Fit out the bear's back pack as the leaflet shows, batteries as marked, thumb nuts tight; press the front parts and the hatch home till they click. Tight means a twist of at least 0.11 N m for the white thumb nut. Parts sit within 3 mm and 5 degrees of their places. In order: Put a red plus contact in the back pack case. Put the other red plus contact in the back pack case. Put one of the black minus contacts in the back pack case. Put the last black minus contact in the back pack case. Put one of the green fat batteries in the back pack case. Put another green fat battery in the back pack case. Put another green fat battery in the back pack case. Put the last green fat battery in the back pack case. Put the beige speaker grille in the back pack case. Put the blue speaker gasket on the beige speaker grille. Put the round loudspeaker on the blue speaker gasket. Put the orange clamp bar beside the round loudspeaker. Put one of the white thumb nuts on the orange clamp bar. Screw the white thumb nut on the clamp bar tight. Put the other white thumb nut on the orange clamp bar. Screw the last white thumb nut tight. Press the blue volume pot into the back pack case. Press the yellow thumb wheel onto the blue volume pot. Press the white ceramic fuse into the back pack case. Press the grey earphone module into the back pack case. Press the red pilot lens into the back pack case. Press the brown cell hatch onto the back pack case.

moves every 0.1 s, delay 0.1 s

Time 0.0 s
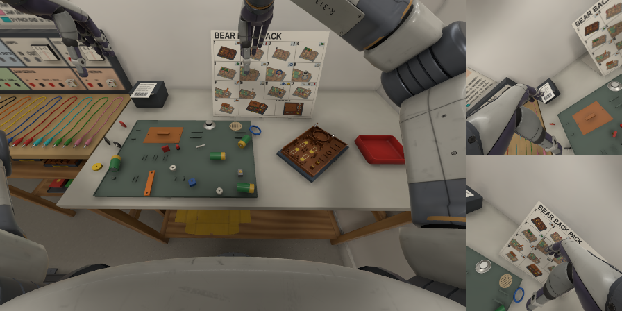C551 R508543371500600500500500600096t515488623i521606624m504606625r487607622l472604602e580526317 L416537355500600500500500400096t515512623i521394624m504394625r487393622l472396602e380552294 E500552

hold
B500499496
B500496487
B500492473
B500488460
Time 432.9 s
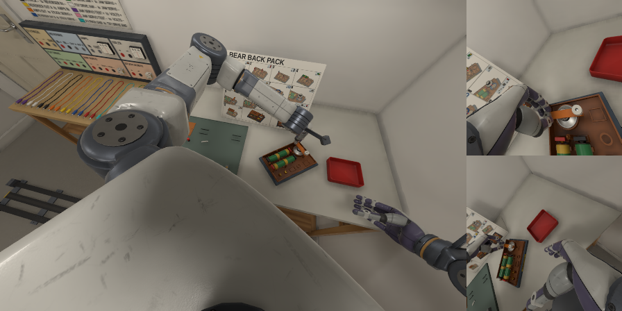C560 R595619278426541553566560546096t515488623i521606624m504606625r487607622l472604602e614569159 L570638352500600500430500429007t518465624i523443626m505444625r490457556l478458551e481559363 E547560

hold
L500499500
hold
Lt513484494
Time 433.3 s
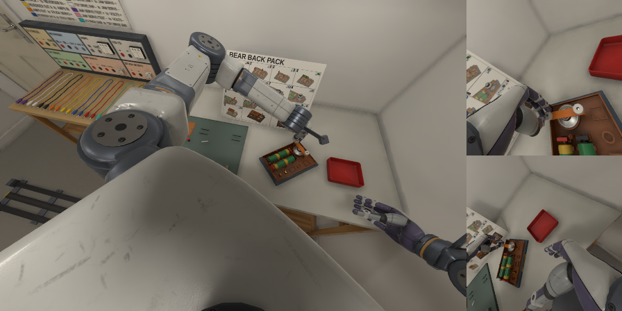C560 R595619278426541553566560546096t515488623i521606624m504606625r487607622l472604602e614569159 L571638352501600500428501431000t505450617i523444625m505446624r490457556l478458551e480559363 E547560

Li498514494m500511495
Lt512490496
Lt511489496i497514494m499513494
hold
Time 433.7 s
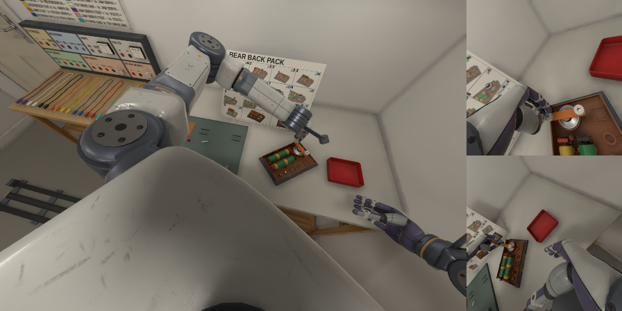C560 R595619278426541553566560546096t515488623i521606624m504606625r487607622l472604602e614569159 L571638352501600500428501431000t507449617i525446625m507444625r490457556l478458551e480559363 E547560

Lt510492497i496512495m498512493
L498498496t509504502i499503498m499503496r500502503l501502502
L498495496t506518506i500493500m500494499r500501505l501502506
L499490496t506523507i501490500m500491500r500502506l500501505e501491501
L499486496t507523506i500490500l500501503
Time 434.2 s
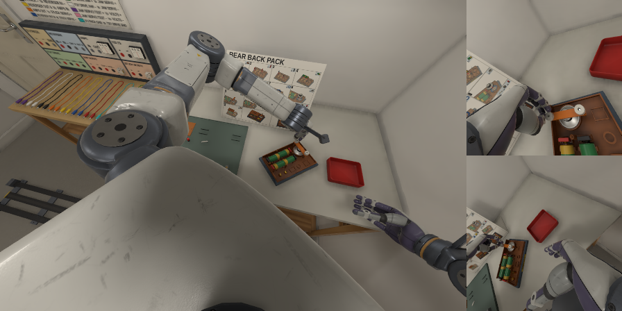C560 R595619278426541553566560546096t515488623i521606624m504606625r487607622l472604602e614569158 L570637352500600500428500431002t508458621i524441625m506440625r490459560l479461555e479558363 E547560

L500483498t505512502i500494500r500500502l500500502
L500486500t503504500i500498500m500499500r500500502
Lt501500500r500500502l500500502
Lt500499500r500500502
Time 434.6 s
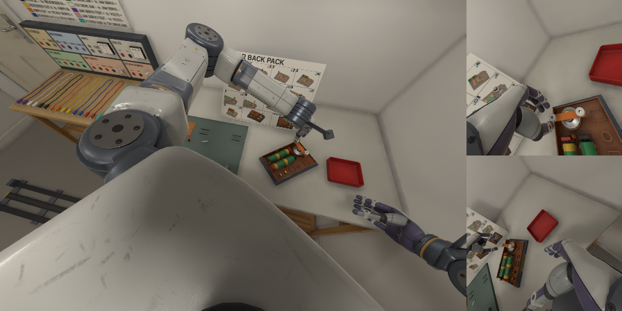C560 R595619278426541553566560546096t515488623i521606624m504606625r487607622l472604602e614569159 L570631352500600500428500431025t515474624i524433625m506434626r490459564l478461558e479554364 E547560

Lr500500502
Ll501500501
hold
L500500500
L496500499500502500500t500502500i500498500m500497500
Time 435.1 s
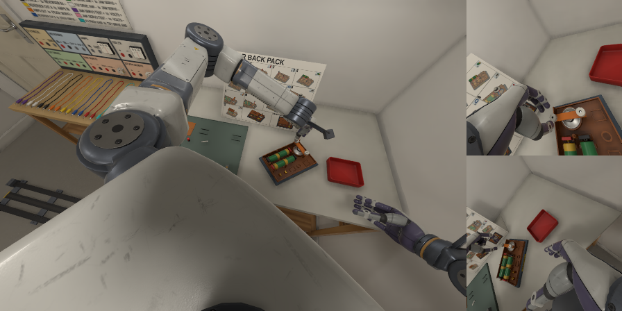C560 R595619278426541553566560546096t515488623i521606624m504606625r487607622l472604602e614569159 L570631352500600500428500431025t515473624i524433625m506434625r490460566l479461559e479554364 E547560

L490500498500505500500
L481501495500510500500
L471501493500516500500
L460502491500522500500
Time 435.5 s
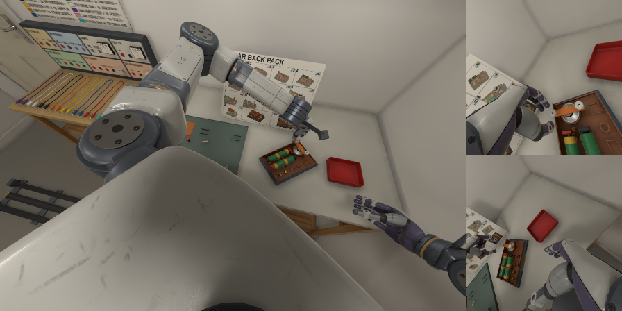C560 R595619278426541553566560546096t515488623i521606624m504606625r487607622l472604602e614569159 L566631351500600500423500436029t515475625i524431625m506431626r490460566l479461560e474554365 E547560

L450503489500526500500e444491499
L443504486500530500500e437487495
L439504485500532500500e437484490
L442504485499531501500e442485487
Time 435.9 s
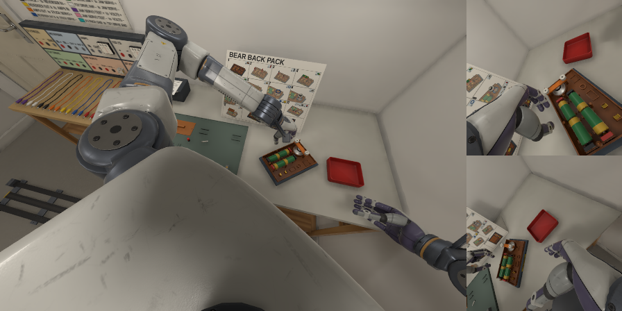C560 R595619278426541553566560546096t515488623i521606624m504606625r487607622l472604602e614569159 L547632346500600500405500468029t515475625i524431625m506431626r490460566l479461560e452550364 E547560

Re500500500 L448503487499528501500e451487485
Re500501499 L454503489499525500500e459489484
L458503490500523500500
L461502491500521500500
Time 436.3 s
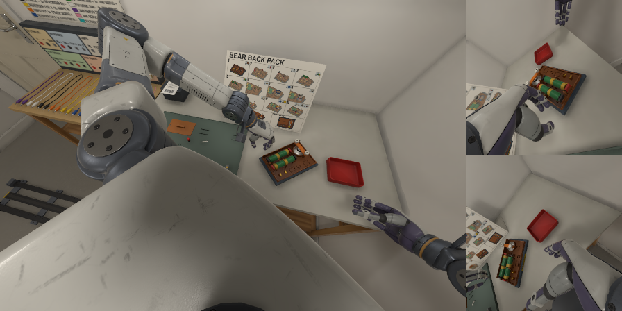C560 R595619278426541553566560546096t515488623i521606624m504606625r487607622l472604602e614569159 L525634340500600500400500508029t515475625i524431625m506431626r490460566l479461560e431545358 E547560

L463502491499520501500e464508480
L460503490499522501500
L453504488499526501500
Re500500500 L447503487500529500500e465506471
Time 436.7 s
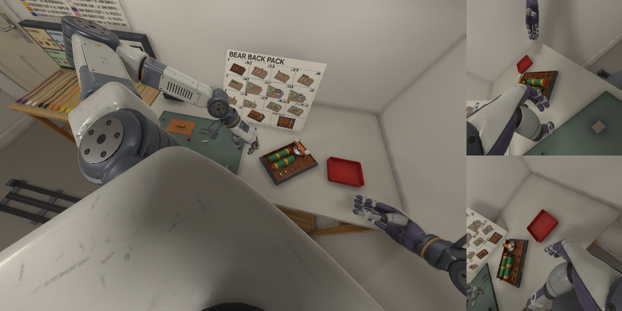C560 R595618278426541553566560546096t515488623i521606624m504606625r487607622l472604602e614569159 L509634336500600500407500536029t515475625i524431625m506431626r490460566l479461560e416547349 E547560

L442503486500531500500
L434504485500535501500
L435504485500535501500
L440504486500533501500
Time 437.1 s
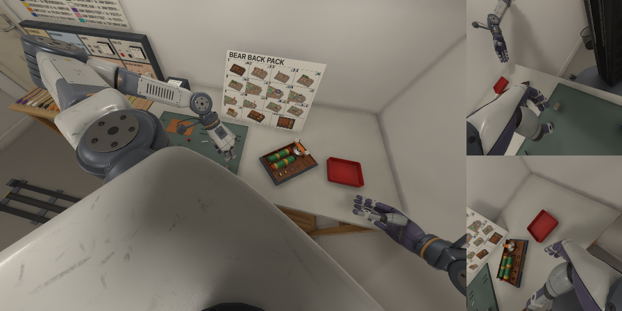C560 R595619278426541553566560546096t515488623i521606624m504606625r487607622l472604602e614569159 L486636331501600501430500572029t515475625i524431625m506431626r490460566l479461560e401549336 E547560

L445504487499530501500
L452503489499526502500
L464503492500520502500
L474502495500514501500e493498490
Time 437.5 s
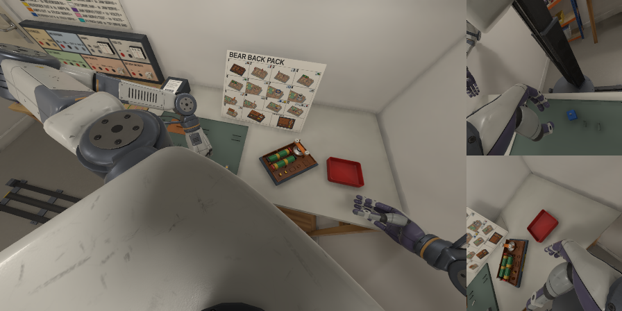C560 R595618278426541553566560546096t515488623i521606624m504606625r487607622l472604602e614569159 L464637325501600500465501594029t515475625i524431625m506431626r490460566l479461560e394547326 E547560

L484502497500509501500e496500494
L490501498500506501500e498500497
Le499500500
hold
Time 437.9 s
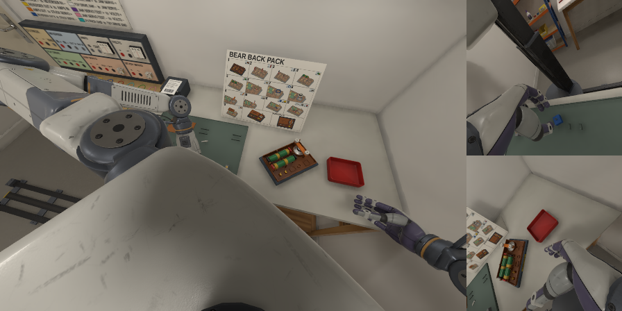C560 R595618278426541553566560546096t515488623i521606624m504606625r487607622l472604602e614569159 L456637323500600500480500598029t515475625i524431625m506431626r490460566l479461560e392546323 E547560

hold
hold
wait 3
L500501500
hold
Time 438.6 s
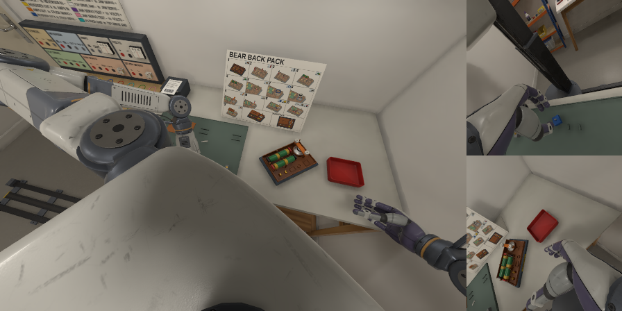C560 R595618278426541553566560546096t515488623i521606624m504606625r487607622l472604602e614569159 L456637323500600500481500598029t515475625i524431625m506431626r490460566l479461560e392546323 E547560

hold
hold
L500503500
L499507501
L499511501500501500500
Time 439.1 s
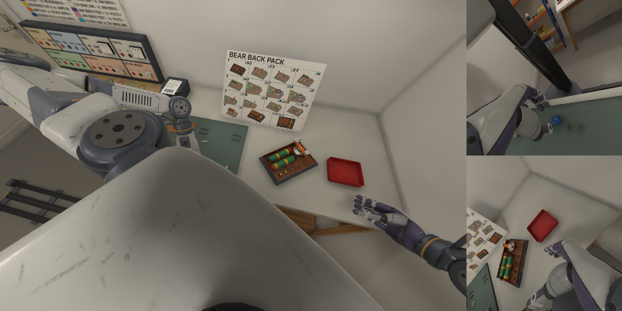C560 R595618278426541553566560546096t515488623i521606624m504606625r487607622l472604602e614569159 L456638323500600500481500598029t515475625i524431625m506431626r490460566l479461560e392546324 E547560

L499514501
L500517501500501500500
L499517501500501500500e510499516
L500514500e509498515
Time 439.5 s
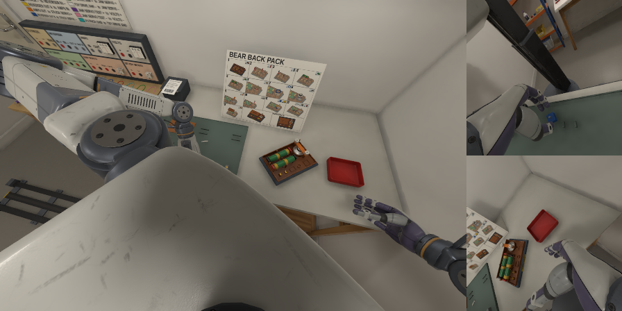C560 R595618278426541553566560546096t515488623i521606624m504606625r487607622l472604602e614569159 L456644324500600500482500598029t515475625i524431625m506431626r490460566l479461560e395546327 E547560

L500510500e507498511
L500507500e505499508
L500504500e503499506
L500502500e502499503
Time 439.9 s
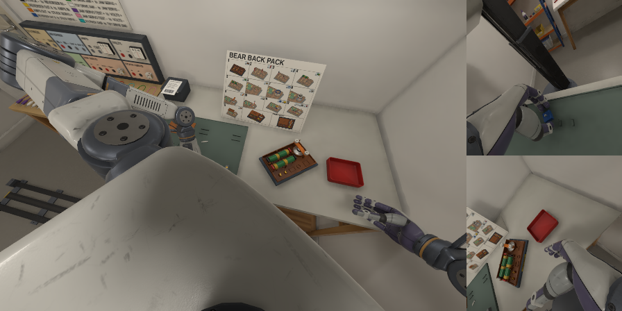C560 R595619278426541553566560546096t515488623i521606624m504606625r487607622l472604602e614570159 L456649324500600500482500598029t515475625i524431625m506431626r490460566l479461560e398546332 E547560

Le500500501
hold
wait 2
Lt500494500i500505500m500506500
hold
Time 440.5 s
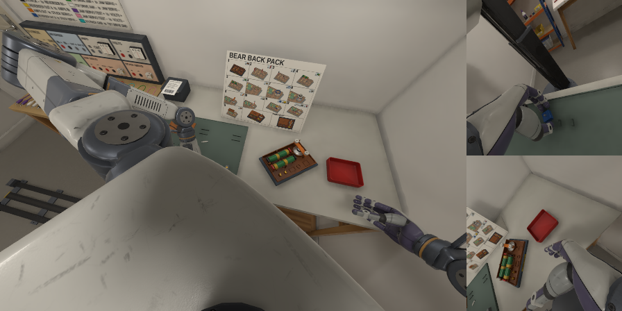C560 R595619278426541553566560546096t515488623i521606624m504606625r487607622l472604602e614570159 L456649324500600500482500598029t515475625i524431625m506431626r490460566l479461560e399546333 E547560

Lt500494500i500505500m500506500
Lt500495500i500505500m500506500
Lt499500500i500505500m500501500
Lt500496498i499502499m500502498
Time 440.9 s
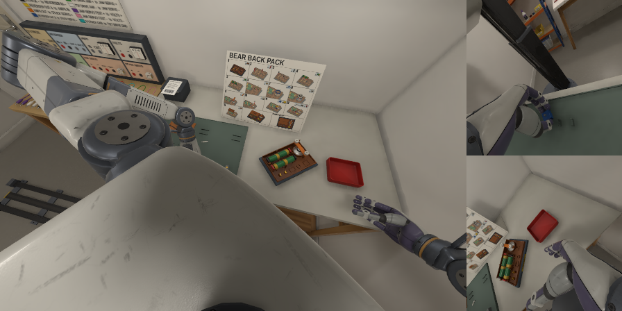C560 R595619278426541553566560546096t515488623i521606624m504606625r487607622l472604602e614570159 L456649323500600500482500598017t515470625i524437626m506438626r490460566l479461560e399546333 E547560

Lt501488496i499503498m500505497r500500498l500500498
Lt502481494i498505498m499508497r500500497
Li499507498m499508497l501500497
Li499508498r500500497
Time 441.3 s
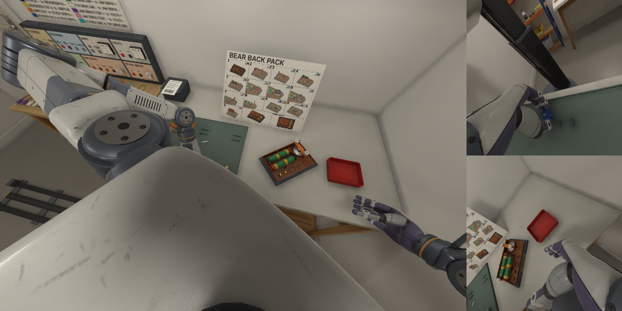C560 R595619278426541553566560546096t515488623i521606624m504606625r487607622l472604602e614570159 L456649324500600500482500598015t515468624i524437625m506438625r490460564l479461558e399546333 E547560

Lt501485495r500500497l501500497
hold
Lr500500497l500500498
L500499500l500500498
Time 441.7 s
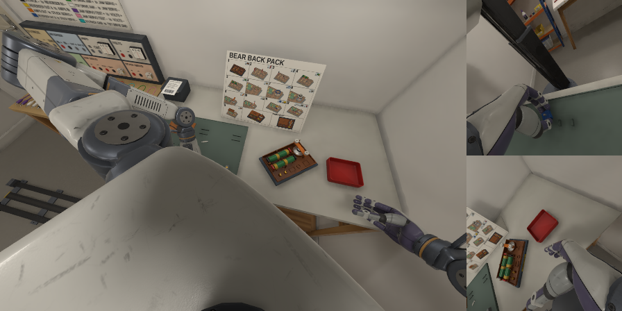C560 R595619278426541553566560546096t515488623i521606624m504606625r487607622l472604602e614570159 L456649324500600500482500598015t515468624i524437625m506438625r491460561l480461555e399546333 E547560

L500493500500501500500r499499497
L503486500500502500500
L514481500500505500500l500499499
L529480501500508500500
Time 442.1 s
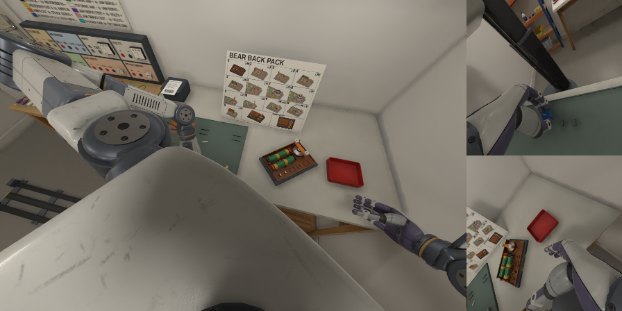C560 R595619278426541553566560546096t515488623i521606624m504606625r487607622l472604602e614570159 L457646324500600500484500599015t515468624i524437625m506438625r490459558l479461553e398546331 E547560

L546485503500513500500r500499499l500499499
L559490503500517500500
L565493503500519500500
L566493503500519500500r500499499l500499499
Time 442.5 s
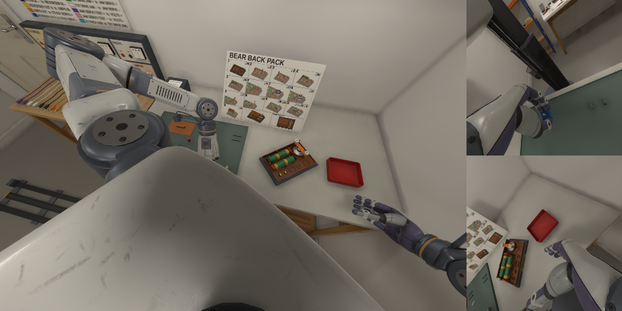C560 R595619278426541553566560546096t515488623i521606624m504606625r487607622l472604602e614570159 L476640324500600500504500600015t515467624i524437625m506438625r490458557l478459552e409549344 E547560

L566493502500519500500
L567493502500520500500
L567493503500520500500
L568493503500520499500
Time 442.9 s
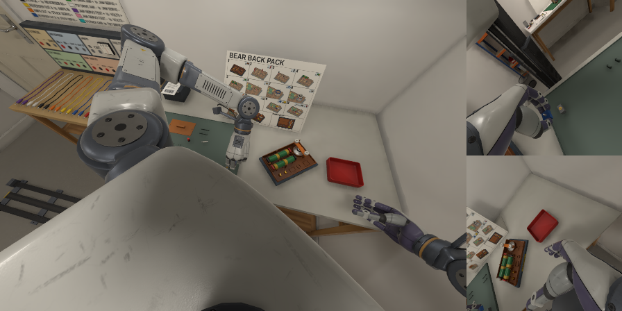C560 R595619278426541553566560546096t515488623i521606624m504606625r487607622l472604602e614570159 L504637326500600500532500595015t515467624i524437625m506438625r490458556l478459551e440554361 E547560

L567493503500520499500e581504506
L566493502500520500500e579501499
L567492502500519500500e579502491
L567493502500519500500e575502484
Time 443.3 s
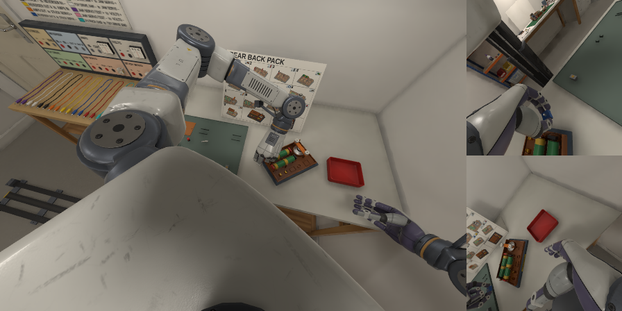C560 R595618278426541553566560546096t515488623i521606624m504606625r487607622l472604602e614569159 L531633327499600500557501582015t515467624i524437625m506438625r490458556l478459551e473555365 E547560

L567494503500520499500e574503477
L567494503501520499500e570502471
L567494502501520499500e570502463
L564498502501519500500e565504456
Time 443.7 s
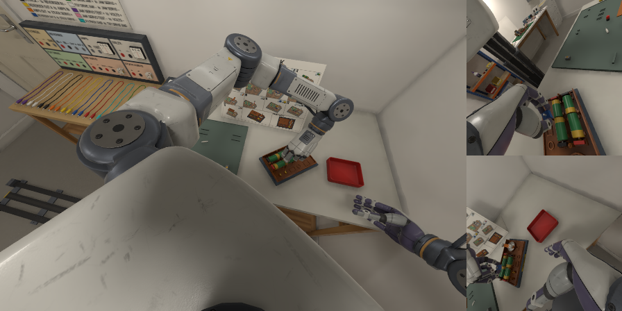C560 R595619278426541553566560546096t515488623i521606624m504606625r487607622l472604602e614569159 L559631328500600499578501563015t515467624i524437625m506438625r490458556l478459551e503556356 E547560

L553511502501516500500e557511453
L540525502501513499500
L521530502501508499500i498509497r500499500
L507527502
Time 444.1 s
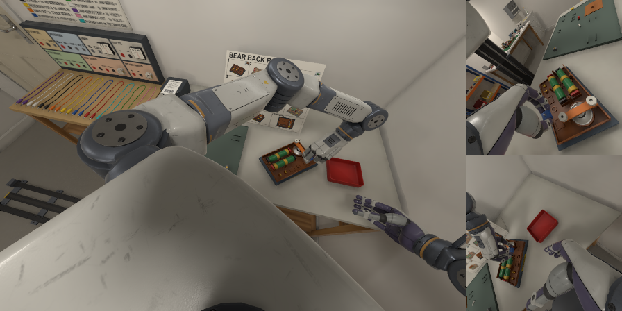C560 R595619278426541553566560546096t515488623i521606624m504606625r487607622l472604602e614569159 L579637329499600499589501545015t515467624i524437625m506438625r490458556l478459551e527561338 E547560

L500520503
L499512502
L499506501
hold
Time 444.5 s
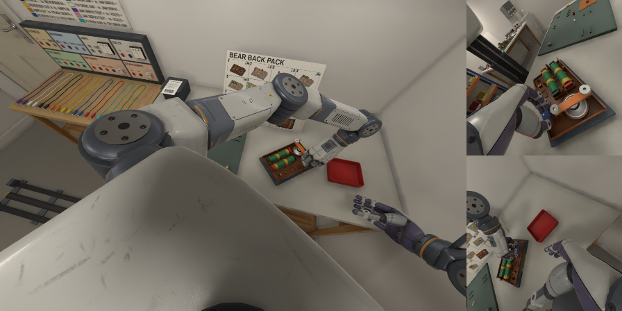C560 R595619278426541553566560546096t515488623i521606624m504606625r487607622l472604602e614569159 L580644329500600500590500544015t515468624i523437625m506438625r490457556l478459551e530566332 E547560

L500501501
hold
hold
hold
L501500500501502501500
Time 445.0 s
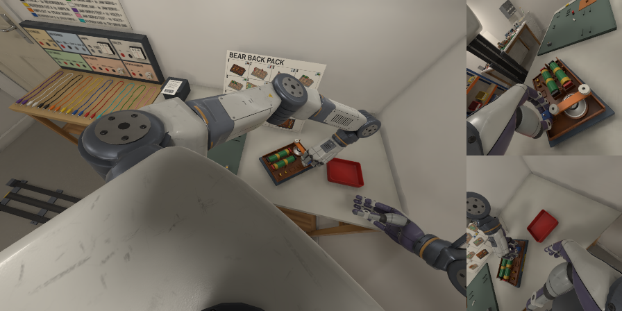C560 R595619278426541553566560546096t515488623i521606624m504606625r487607622l472604602e614569159 L580644329500600500590500544015t515468624i523437625m506438625r490457556l478459551e530567332 E547560

L502502501502505504500
L502504501502506504500e510509483
L501505501e506510490
L500506501501501501500e501508494
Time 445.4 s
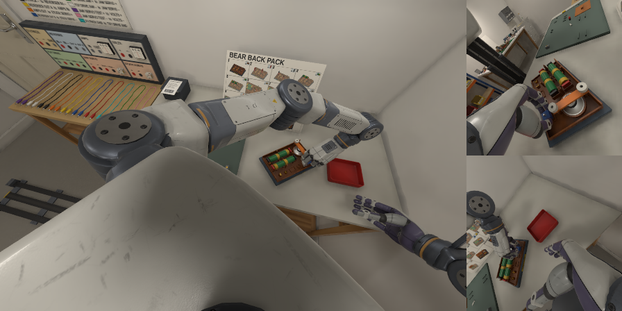C560 R595619278426541553566560546096t515488623i521606624m504606625r487607622l472604602e614569159 L580645330496600502592503539015t515468624i523437625m506438625r490457556l478459551e533568327 E547560

L500505501
Lt500485495
hold
hold
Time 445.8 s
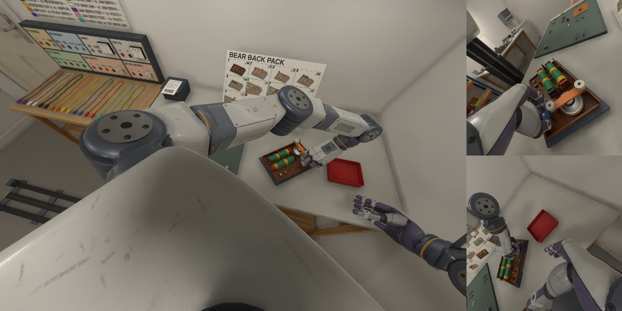C560 R595619278426541553566560546096t515488623i521606624m504606625r487607622l472604602e614569159 L580646330495600503592503538015t515468624i523437625m506438625r490457556l478459551e534570325 E547560

hold
L500501500t501483495i499510497m500509497
L500504500t501482494m500509496
L500506500
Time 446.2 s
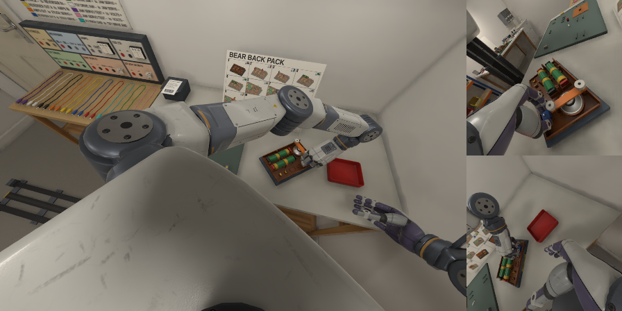C560 R595619278426541553566560546096t515488623i521606624m504606625r487607622l472604602e614569159 L580646330495600503592503538015t515468624i524438625m506438625r490457556l478459551e534570326 E547560

L500508500e499509496
L500510500
L500512500
L501514500t502481493i498508497
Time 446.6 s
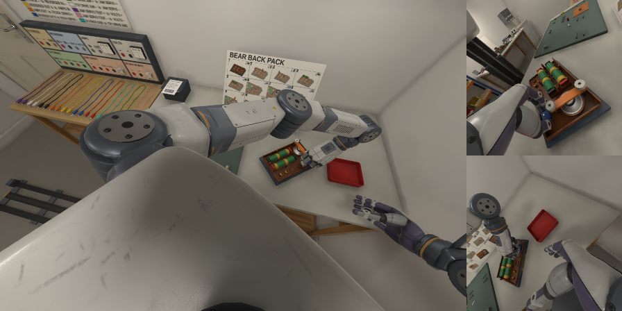C559 R595618278426541553566560546096t515488623i521606624m504606625r487607622l472604602e615569159 L581647330495600503592503538015t515468624i524438625m506439623r490457556l478459551e534572325 E547560

L501516500
L501515500
L501512500
L501509500
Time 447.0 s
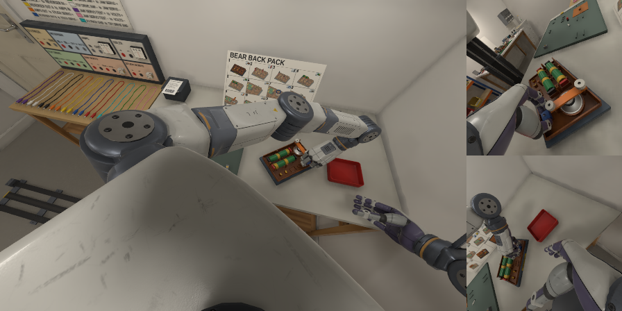C559 R595618278426541553566560546096t515488623i521606624m504606625r487607622l472604602e615569160 L581647331495600503592503538015t515468624i523438625m506439622r490457556l478459551e535573324 E547560

L500507500
L500505500
L500503500
L500501500
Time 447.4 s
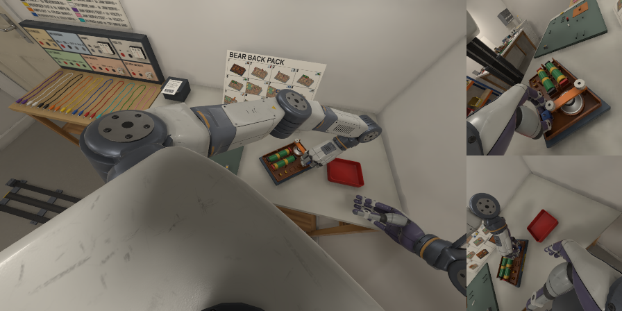C560 R595618278426541553566560546096t515488623i521606624m504606625r487607622l472604602e614569159 L580647330495600503592503538015t515468624i523438625m506439623r490457556l478459551e534572325 E547560

hold
hold
hold
L500500500
hold
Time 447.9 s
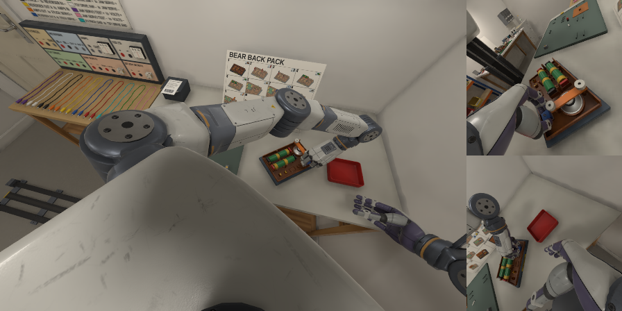C560 R595618278426541553566560546096t515488623i521606624m504606625r487607622l472604602e614569159 L580646330495600503592503538015t515468624i523438625m506439624r490457556l478459551e533572326 E547560

hold
hold
Lt501487496i500506498m500507497
L500502500t500496499i500502499m500502499
Lt500501500i500499500m500499500
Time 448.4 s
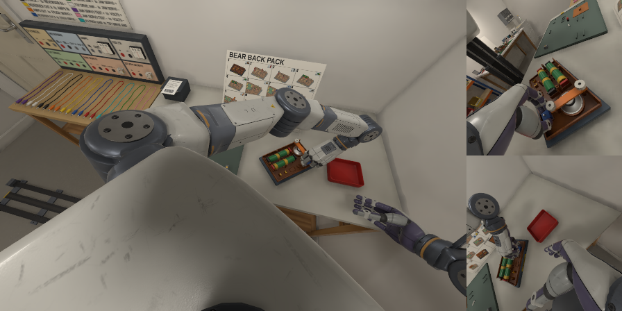C560 R595618278426541553566560546096t515488623i521606624m504606625r487607622l472604602e614569159 L580646330495600503592503538015t515468624i523438625m506439624r490457556l478459551e533572326 E547560

L500502500t500503500i499496500m500496500
hold
Lt500502500
Li501500500m500499500
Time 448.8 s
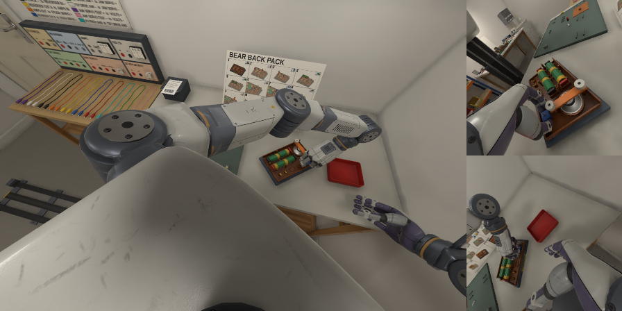C560 R595619278426541553566560546096t515488623i521606624m504606625r487607622l472604602e614569159 L580647330496600503592503538021t515471624i523434625m506435624r490457556l478459551e533572325 E547560

Lt500502500i501500500m500498500r500500503l500501501
L500499500i501499501m500498501r500502506l501502505
L500495500r500501504l500501504
L500490500r500502505l500501503
L500483500l500500502
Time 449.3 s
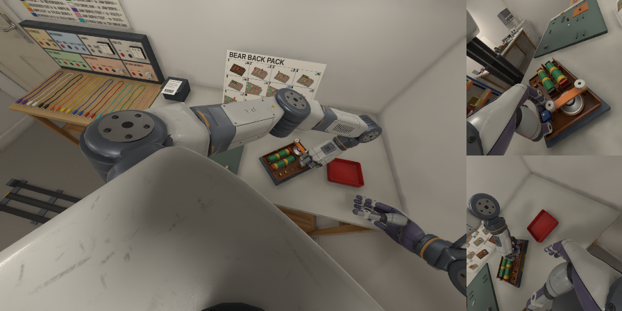C560 R595619278426541553566560546096t515488623i521606624m504606625r487607622l472604602e614569159 L580646330495600503592503538026t515473624i524433626m506433625r490458561l478460555e533572326 E547560

L500478500t500501501r500502503
L500477500r500500502l501500502
L500481500r500500502
L500489501l500500502
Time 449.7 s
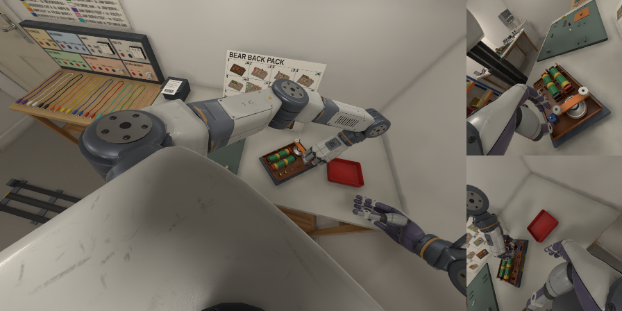C560 R595619278426541553566560546096t515488623i521606624m504606625r487607622l472604602e614569159 L580638330496600503592503538027t515474625i524433626m506432625r490460565l478460557e531568330 E547560

L500496500l500500502
hold
hold
L500501500500497498500t500494500i500506500m500505500
L499503499501494496500
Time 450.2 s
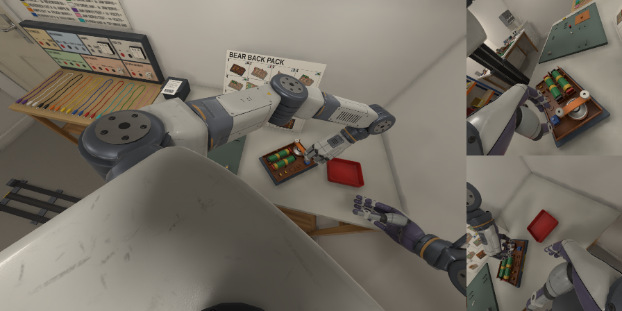C560 R595619278426541553566560546096t515488623i521606624m504606625r487607622l472604602e614569159 L580635330496600503592503538027t515474625i524433626m506432625r490460566l479461559e530567331 E547560

L498505499502489494500t500494500i500507500m500505500
L498507499503485492500t500494500i500506500m500505500
L498508498503482491500t500495500i500507500m500505500e478500522
L498508497504481490500t500494500i500507500m500505500
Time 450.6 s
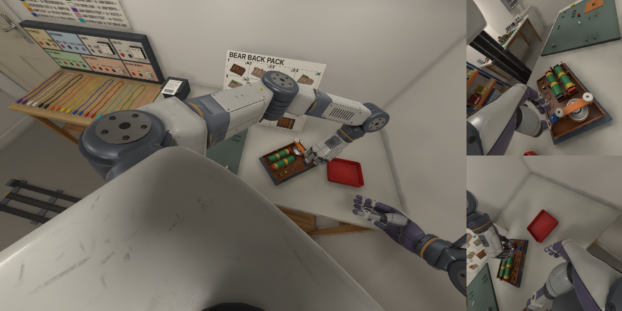C560 R595619278426541553566560546096t515488623i521606624m504606625r487607622l472604602e614569159 L580637329503600506586495551012t515467625i524441626m506439625r490460566l479461559e525567337 E547560

L499506498504484492500t500494500i500507500m500505500
L499505498503488494500t500494499m500505500
L500504499502492496500t500495499m500505500
L500502500501495498500t500496499i499503499m500501499
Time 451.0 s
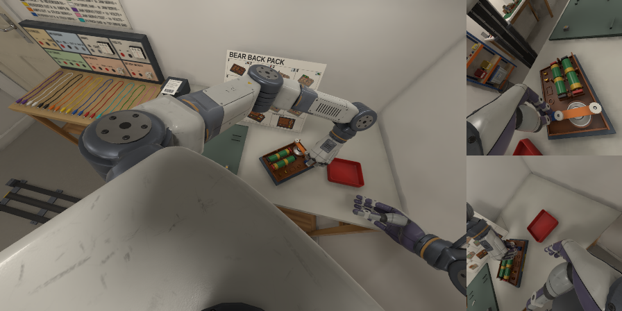C560 R595618278426541553566560546096t515488623i521606624m504606625r487607622l472604602e614569159 L580640329512598513571482568000t515460625i524449626m506445625r490460566l479461559e518568344 E547560

L500501500500498499500t501492497i498504498m500502498r500500498l500500499
Lt501487495i498507497m499505497r500500497l500500497
Lt501495499i499502499m500501500r500500497l501500497
Lt501497499r500500497
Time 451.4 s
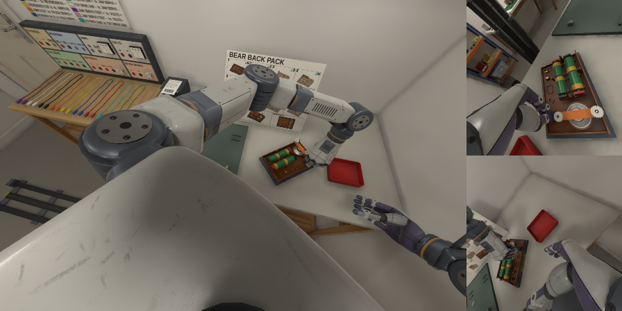C560 R595618278426541553566560546096t515488623i521606624m504606625r487607622l472604602e614569159 L580640329513598514567480571000t515456623i524450625m506447624r490460564l478461558e516568345 E547560

Lt501497499r500500497l500499498
L500501500r500499498
L500503500
L500505500
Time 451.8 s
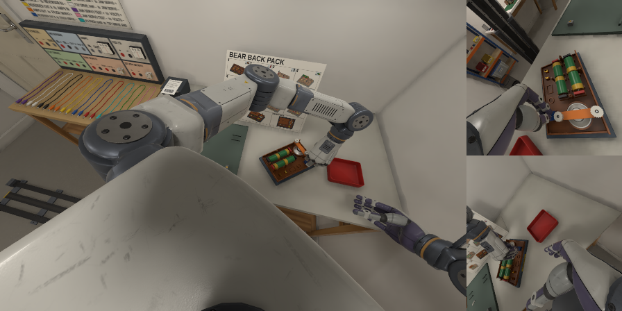C560 R595618278426541553566560546096t515488623i521606624m504606625r487607622l472604602e614569159 L580640329513598514567480571000t515457624i524449626m507447625r490460561l479460555e516568345 E547560

L500506500
L500506500
L500506500
L500506500
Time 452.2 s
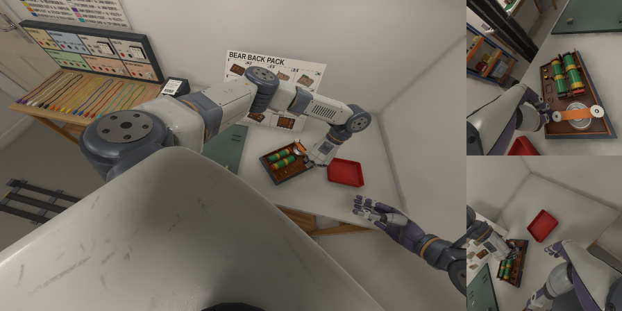C560 R595618278426541553566560546096t515488623i521606624m504606625r487607622l472604602e614569159 L580643329513598514567480571000t515457624i524449626m507447625r491459561l478460555e516569345 E547560

L499507500t501492497i499505498m499503498
L499508500t502487495i499506497m499506497r499499498l500500499
L499510500t502487495l500499498
L499512500r500499497
